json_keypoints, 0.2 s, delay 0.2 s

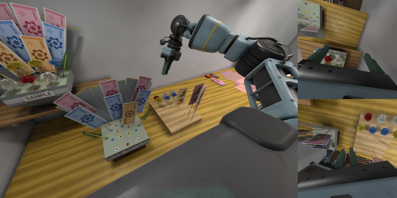R 505 -335 401, 0 27 -96, 38 -89 -25, 14. L 500 359 571, 0 1 -100, 1 100 1, 110. Base. Head -26 41. Camera 88 -37 649, 68 -33 -66, -43 -90 0
{"right": {"points": [504.8, -367.4, 516.4, 498.3, -319.9, 405.1, 510.9, -349.8, 396.7]}, "left": {"points": [500.5, 357.9, 691.0, 500.8, 423.6, 571.4, 499.8, 293.6, 570.6]}, "base": [0.0, 0.0, 0.000], "head": [-0.449, 0.720]}

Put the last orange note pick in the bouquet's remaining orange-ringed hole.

{"right": {"points": [505.6, -400.3, 493.4, 508.3, -359.2, 379.4, 503.2, -391.7, 372.5]}, "left": {"points": [500.6, 357.9, 690.9, 500.8, 423.6, 571.2, 499.8, 293.6, 570.5]}, "base": [0.0, -0.1, 0.000], "head": [-0.448, 0.720]}
